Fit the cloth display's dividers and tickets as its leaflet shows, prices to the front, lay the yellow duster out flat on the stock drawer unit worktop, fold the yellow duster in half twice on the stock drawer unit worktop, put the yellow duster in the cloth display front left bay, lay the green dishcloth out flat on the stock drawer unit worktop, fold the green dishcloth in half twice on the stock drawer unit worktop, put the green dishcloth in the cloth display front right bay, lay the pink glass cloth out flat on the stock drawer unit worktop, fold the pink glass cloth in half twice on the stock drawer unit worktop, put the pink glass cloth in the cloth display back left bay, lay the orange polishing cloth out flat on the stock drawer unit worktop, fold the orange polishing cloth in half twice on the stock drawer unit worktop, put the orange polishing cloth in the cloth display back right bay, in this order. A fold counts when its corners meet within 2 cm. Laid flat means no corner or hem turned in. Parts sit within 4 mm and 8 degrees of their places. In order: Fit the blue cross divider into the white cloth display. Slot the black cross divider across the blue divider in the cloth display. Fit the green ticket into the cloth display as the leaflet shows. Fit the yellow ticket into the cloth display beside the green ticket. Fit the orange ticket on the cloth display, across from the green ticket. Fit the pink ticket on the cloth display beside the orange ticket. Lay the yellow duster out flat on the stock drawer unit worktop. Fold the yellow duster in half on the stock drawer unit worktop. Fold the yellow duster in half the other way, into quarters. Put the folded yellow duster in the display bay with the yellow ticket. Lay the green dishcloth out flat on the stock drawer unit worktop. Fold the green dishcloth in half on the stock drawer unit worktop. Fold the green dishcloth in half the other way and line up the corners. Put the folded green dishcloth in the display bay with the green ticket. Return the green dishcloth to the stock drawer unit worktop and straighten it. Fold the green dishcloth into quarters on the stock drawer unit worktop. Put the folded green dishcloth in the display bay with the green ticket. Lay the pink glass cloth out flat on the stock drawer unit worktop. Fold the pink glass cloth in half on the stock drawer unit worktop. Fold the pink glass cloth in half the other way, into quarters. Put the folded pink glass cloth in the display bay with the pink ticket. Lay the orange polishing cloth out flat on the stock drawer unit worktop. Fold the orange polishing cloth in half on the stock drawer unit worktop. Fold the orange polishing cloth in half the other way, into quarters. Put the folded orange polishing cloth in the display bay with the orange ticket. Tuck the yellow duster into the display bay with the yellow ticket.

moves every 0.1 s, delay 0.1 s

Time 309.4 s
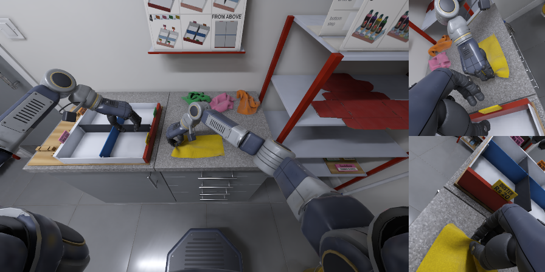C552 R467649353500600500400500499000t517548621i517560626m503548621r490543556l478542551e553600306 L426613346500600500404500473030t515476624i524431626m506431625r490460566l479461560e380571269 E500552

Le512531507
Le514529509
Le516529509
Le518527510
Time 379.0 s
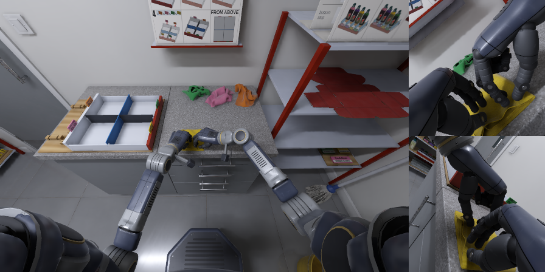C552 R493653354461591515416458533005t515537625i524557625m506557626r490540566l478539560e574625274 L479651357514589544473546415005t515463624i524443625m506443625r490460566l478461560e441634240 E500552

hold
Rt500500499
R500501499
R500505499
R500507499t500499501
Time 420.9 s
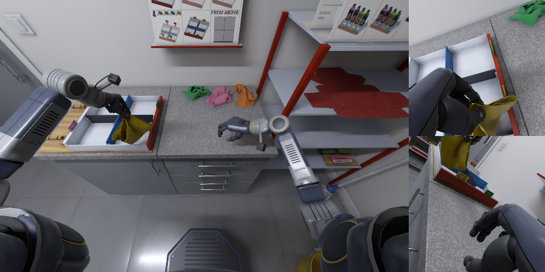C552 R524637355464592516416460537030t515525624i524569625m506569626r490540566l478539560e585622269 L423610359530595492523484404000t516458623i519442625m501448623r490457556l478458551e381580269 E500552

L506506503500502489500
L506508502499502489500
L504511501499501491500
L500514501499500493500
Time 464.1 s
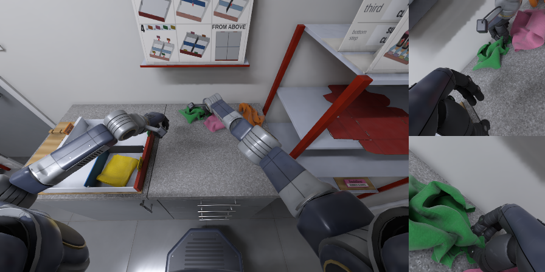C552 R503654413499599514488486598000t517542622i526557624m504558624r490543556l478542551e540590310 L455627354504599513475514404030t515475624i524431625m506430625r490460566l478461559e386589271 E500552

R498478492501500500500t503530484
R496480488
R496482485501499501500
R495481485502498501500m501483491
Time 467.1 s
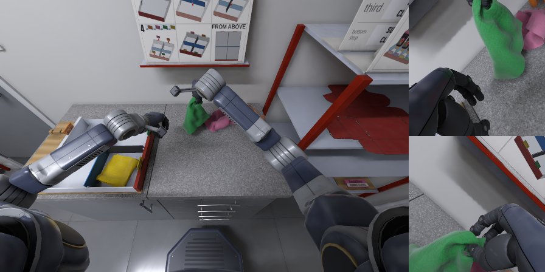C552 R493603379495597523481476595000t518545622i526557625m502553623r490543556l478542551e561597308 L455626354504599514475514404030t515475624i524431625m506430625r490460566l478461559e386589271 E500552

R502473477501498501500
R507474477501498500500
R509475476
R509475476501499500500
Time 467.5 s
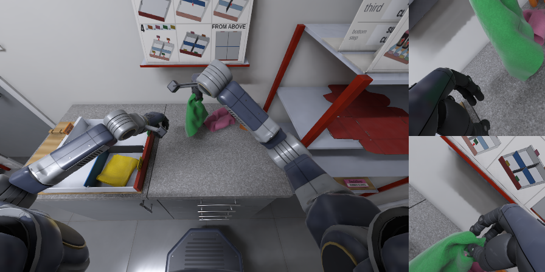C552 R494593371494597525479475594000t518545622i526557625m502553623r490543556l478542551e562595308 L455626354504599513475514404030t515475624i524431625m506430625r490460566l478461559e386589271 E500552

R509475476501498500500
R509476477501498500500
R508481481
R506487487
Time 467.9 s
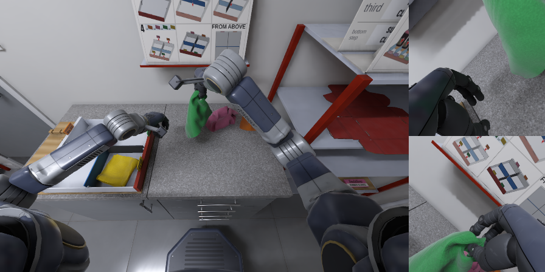C552 R498582360493596526477473593000t518545622i526557625m502553623r490543556l478542551e564593310 L455626354504599514475514404030t515475624i524431625m506430625r490460566l478461559e386589271 E500552

R503494493500500500500
R501498497
hold
hold
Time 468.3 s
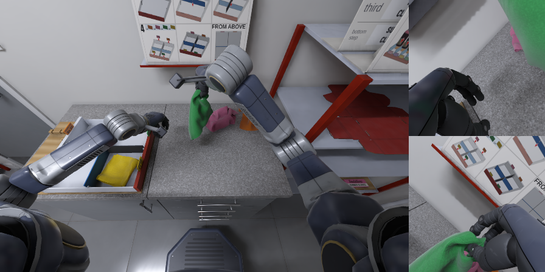C552 R498580359493596527477473593000t518545622i526557625m502553623r490543556l478542551e564592310 L455626354504599514475514404030t515475624i524431625m506430625r490460566l478461559e386589271 E500552

hold
hold
hold
hold
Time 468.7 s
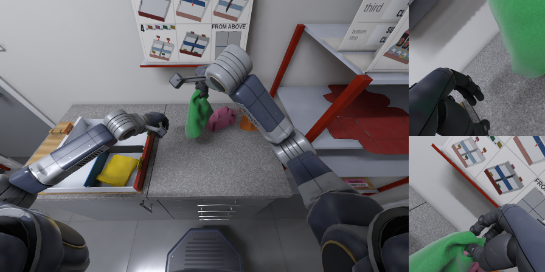C552 R498580359493596526477473593000t518545622i526557625m502553623r490543556l478542551e564592310 L455626354504599514475514404030t515475624i524431625m506430625r490460566l478461559e386589271 E500552

hold
hold
hold
hold
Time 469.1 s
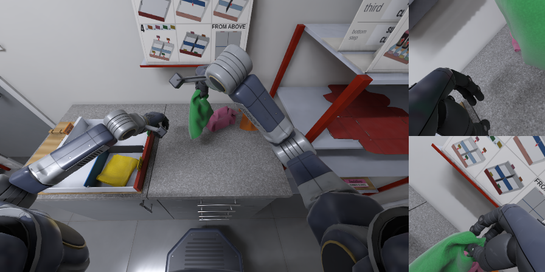C552 R498580359493596526477473593000t518545622i526557625m502553623r490543556l478542551e564592310 L455626354504599514475514404030t515475624i524431625m506430625r490460566l478461559e386589271 E500552

hold
hold
hold
hold
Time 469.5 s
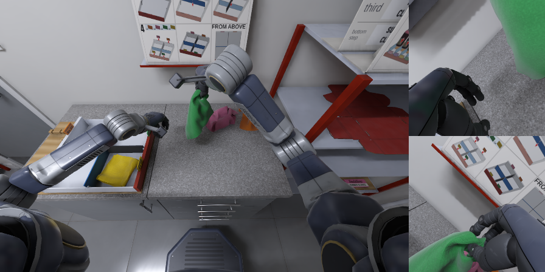C552 R498580359493596526477473593000t518545622i526557625m502553623r490543556l478542551e564592310 L455626354504599514475514404030t515475624i524431625m506430625r490460566l478461559e386589271 E500552

hold
hold
hold
hold
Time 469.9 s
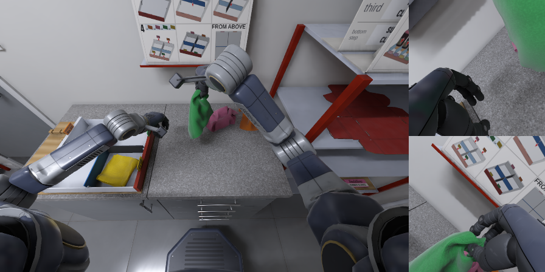C552 R498580359493596526477473593000t518545622i526557625m502553623r490543556l478542551e564592310 L455626354504599514475514404030t515475624i524431625m506430625r490460566l478461559e386589271 E500552

hold
hold
hold
hold
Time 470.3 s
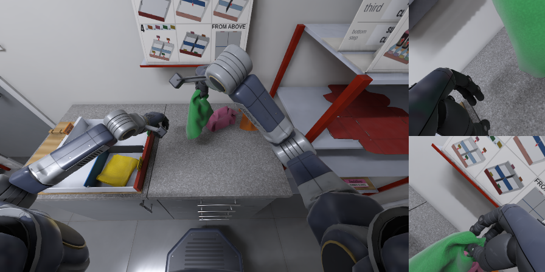C552 R498580359493596526477473593000t518545622i526557625m502553623r490543556l478542551e564592310 L455626354504599514475514404030t515475624i524431625m506430625r490460566l478461559e386589271 E500552

hold
hold
hold
hold
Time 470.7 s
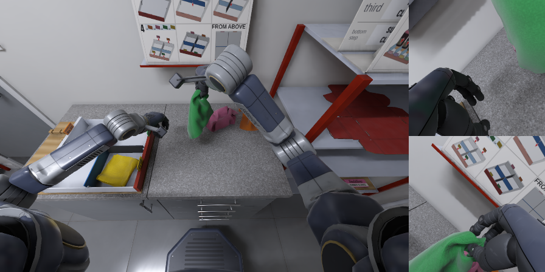C552 R498580359493596526477473593000t518545622i526557625m502553623r490543556l478542551e564592310 L455626354504599514475514404030t515475624i524431625m506430625r490460566l478461559e386589271 E500552

hold
hold
hold
hold
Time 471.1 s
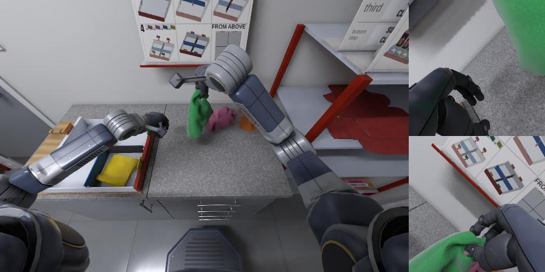C552 R498580359493596526477473593000t518545622i526557625m502553623r490543556l478542551e564592310 L455626354504599514475514404030t515475624i524431625m506430625r490460566l478461559e386589271 E500552

hold
hold
hold
hold
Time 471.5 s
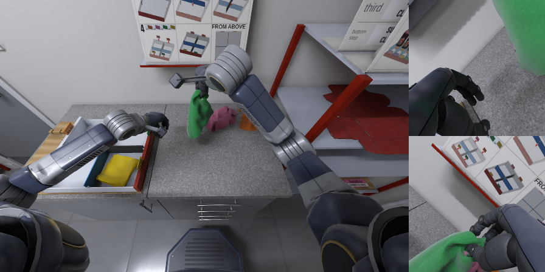C552 R498580359493596526477473593000t518545622i526557625m502553623r490543556l478542551e564592310 L455626354504599514475514404030t515475624i524431625m506430625r490460566l478461559e386589271 E500552

hold
hold
hold
hold
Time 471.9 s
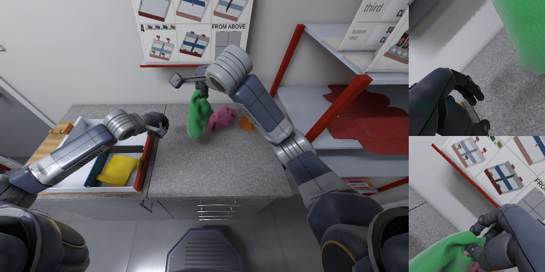C552 R498580359493596526477473593000t518545622i526557625m502553623r490543556l478542551e564592310 L455626354504599514475514404030t515475624i524431625m506430625r490460566l478461559e386589271 E500552

hold
hold
hold
hold
hold
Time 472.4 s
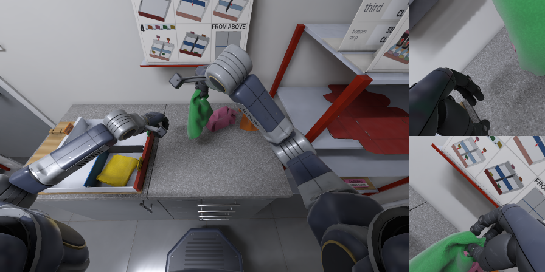C552 R498580359493596526477473593000t518545622i526557625m502553623r490543556l478542551e564592310 L455626354504599514475514404030t515475624i524431625m506430625r490460566l478461559e386589271 E500552

hold
hold
hold
R498502503500496500500
R496505507500492500500
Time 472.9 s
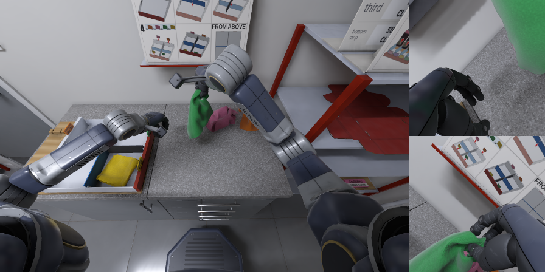C552 R498580359493596526477473593000t518545622i526557625m502553623r490543556l478542551e564592310 L455626354504599514475514404030t515475624i524431625m506430625r490460566l478461559e386589271 E500552

R494507511499488500500
R491509514499485500500e507502497
R490510515499483500500
R490510515499483500500i494483493
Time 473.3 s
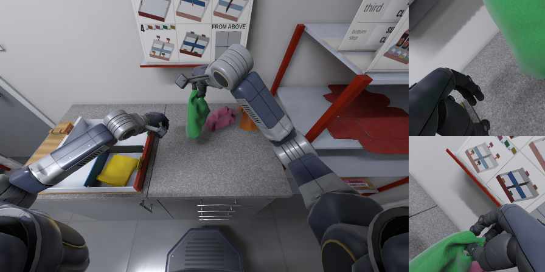C552 R494585365489597523458475587000t518545622i526557625m502553623r490543556l478542551e566593309 L455627354504599514475514404030t515475624i524431625m506430625r490460566l478461559e386589271 E500552

R491510515499483500500
R491512513500484500500
R496518507501485501500
R501525501501486502500
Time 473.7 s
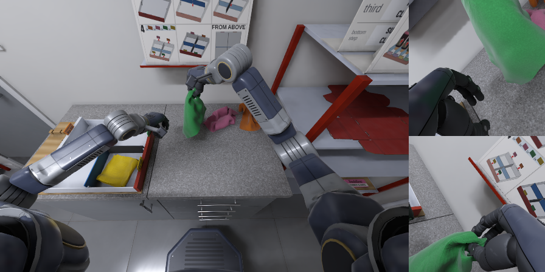C552 R490590371485597518437476574000t517545622i523558625m502553623r490543556l478542551e567595308 L455627354504599514475514404030t515475624i524431625m506430625r490460566l478461559e386589271 E500552

R504528498501487502500
R504529496502487502500
R505529494502489501500
R507527492501491501500
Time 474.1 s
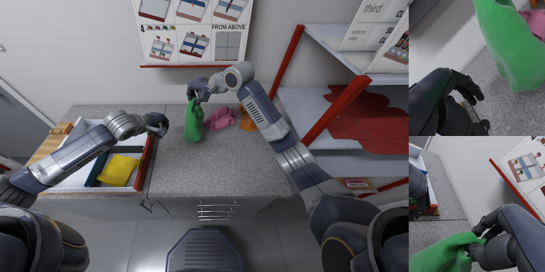C552 R491603370479596516424473560000t517545622i523558625m502553623r490543556l478542551e569604302 L454627354504599514475514404030t515475624i524431625m506430625r490460566l478461559e386589271 E500552

R511523488501494501500
R514521483501497501500
R515520481500498501500e511518478
R516520482500498501500e511517478
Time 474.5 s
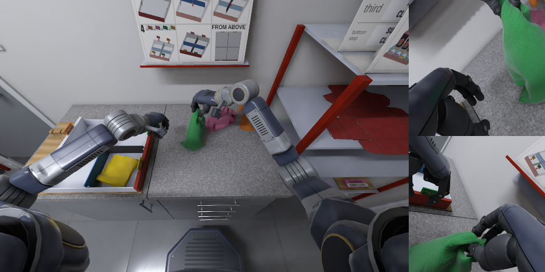C552 R495614365476596516420471553000t517545622i523558625m502553623r490543556l478542551e574612292 L455627354504599513475514404030t515475624i524431625m506430625r490460566l478461559e386589271 E500552

R516520482500498501500
R515521482
R515521482500499501500
R515521482501498501500
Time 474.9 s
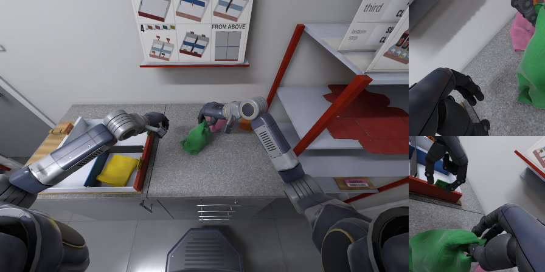C552 R502623357474595516420470552000t517545622i523559625m502553623r490543556l478542551e576620281 L454626354504599513475514404030t515475624i524431625m506430625r490460566l478461559e386589271 E500552

R516518481
R518515480
R518514479500500501500
R518515479
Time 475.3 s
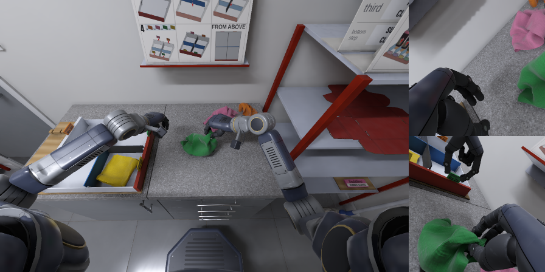C552 R508629351473595517419469550000t517545622i523559625m502553623r490543556l478542551e576625271 L454626354504599514475514404030t515475624i524431625m506430625r490460566l478461559e386589271 E500552

R518515479
R518514479500500500500
R518514479500500501500
R518515479
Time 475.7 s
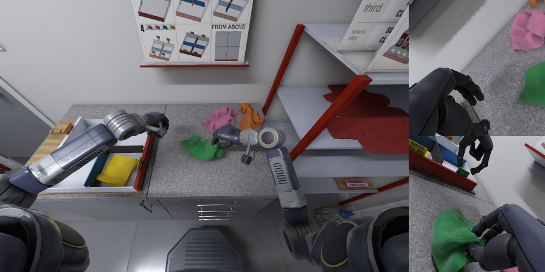C552 R517637341472594517420467550000t517545622i523559625m502553623r490543556l478542551e568632253 L454626354504599513475514404030t515475624i524431625m506430625r490460566l478461559e386589271 E500552

R518515479500499500500
R519515479
R518515479500500500500
R517514479
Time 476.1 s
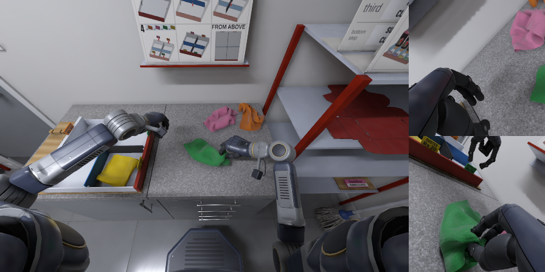C552 R524643333471594518420466550000t517545622i523559625m502553623r490543556l478542551e560634244 L454627354504599513475514404030t515475624i524431625m506430625r490460566l478461559e386589271 E500552

R514511483
R510507489
R505504494
hold
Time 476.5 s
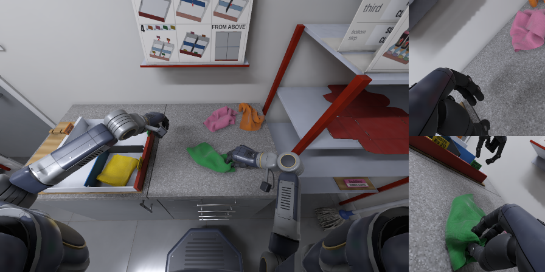C552 R530648326471594518420466550000t517545622i523559625m502553623r490543556l478542551e550634238 L455626354504599514475514404030t515475624i524431625m506430625r490460566l478461559e386589271 E500552

hold
hold
R497493503500499500500
R493487508499498499500
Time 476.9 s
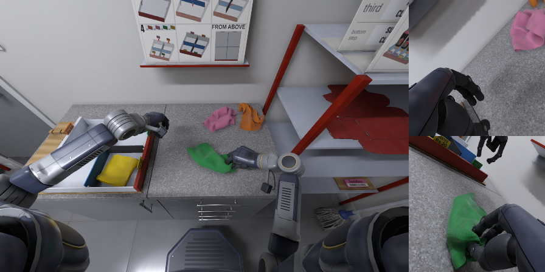C552 R530648326471594517420466550000t517545622i523559625m502553623r490543556l478542551e551634238 L454627354504599514475514404030t515475624i524431625m506430625r490460566l478461559e386589271 E500552

R489481513499498498500
R487476516499498498500
R485474517499498498500
R485474517499497498500e538489536
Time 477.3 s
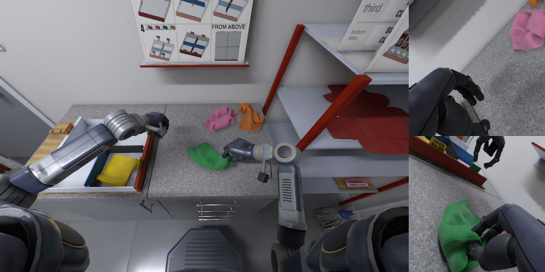C552 R525639332474595515417470548000t517545622i523559625m502553623r490543556l478542551e566633249 L454627354504599514475514404030t515475624i524431625m506430625r490460566l478461559e386589271 E500552

R485475517499497498500e534486539
R485475518500497499500e527484540
R485475518501496499500
R486475519502496499500
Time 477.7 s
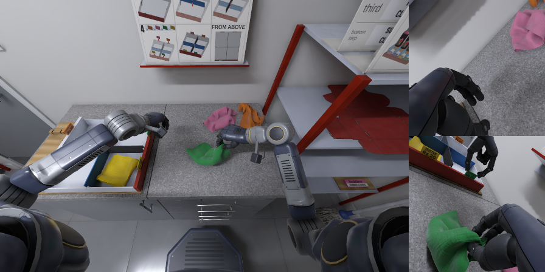C552 R518628340476596512414473544000t517545622i523559625m502553623r490543556l478542551e579626267 L454627354504599514475514404030t515475624i524431625m506430625r490460566l478461559e386589271 E500552

R485475519502495499500
R485475518502495499500
R485476518502495499500
R486476518502495499500
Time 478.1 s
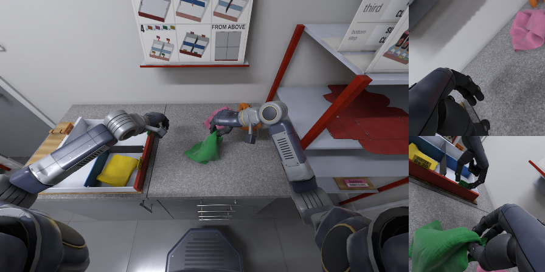C552 R511618349477597513411474537000t517545622i523559625m502553623r490543556l478542551e581616283 L454627354504599514475514404030t515475624i524431625m506430625r490460566l478461559e386589271 E500552

R486476518502495499500
R486476518502495499500
R485476518502495499500
R485476517503495499500
